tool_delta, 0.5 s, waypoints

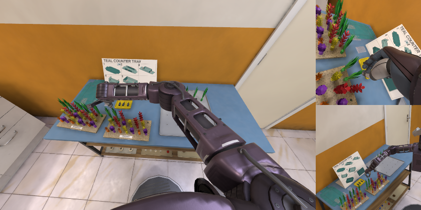R -271 465 385, 0 100 0, -52 0 86, 1, tips 13 33 104, 20 47 105, 6 47 105, -8 34 56, -18 33 50. Base. Head -12 50. Camera 647, 0 77 64, 100 0 0

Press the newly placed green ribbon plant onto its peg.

R501498521500500500501t500499501i500500500m500501500r500500500l500500500 B500500500
